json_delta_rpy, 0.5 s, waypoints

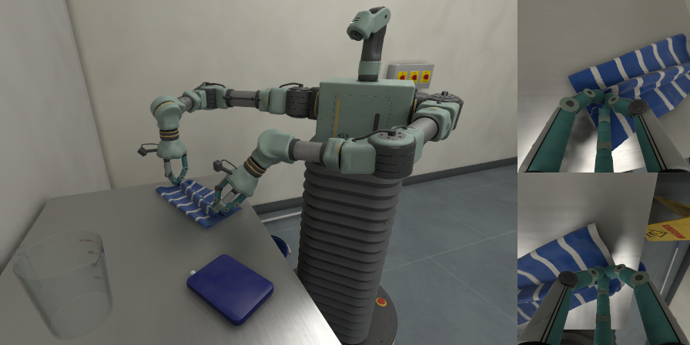R 358 -552 29, 0 0 -100, -97 -26 0, 0, tips 0 -7 146, 8 6 146, -5 2 146. L 451 -319 28, 30 -57 -77, -32 -82 48, 0, tips 0 7 147, 11 -1 147, -5 -1 147. Camera 1023 76 446, -83 -39 -41, -42 91 0

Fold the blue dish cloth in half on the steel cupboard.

{"right": {"position": {"x": 43.0, "y": -15.9, "z": 64.5}, "rotation": {"roll": 0.1, "pitch": -0.1, "yaw": -3.7}, "grip": 0.21, "thumb": {"thumb_x": 0.0, "thumb_y": 22.2, "thumb_z": -15.1}, "index": {"index_x": -30.1, "index_y": -17.9, "index_z": -24.7}, "middle": {"middle_x": 28.9, "middle_y": -15.7, "middle_z": -25.1}}, "left": {"position": {"x": 35.8, "y": -14.9, "z": 54.9}, "rotation": {"roll": -1.4, "pitch": 0.6, "yaw": 0.5}, "grip": 0.24, "thumb": {"thumb_x": 0.0, "thumb_y": -26.4, "thumb_z": -17.7}, "index": {"index_x": -34.4, "index_y": 14.6, "index_z": -26.8}, "middle": {"middle_x": 30.0, "middle_y": 16.2, "middle_z": -27.3}}}
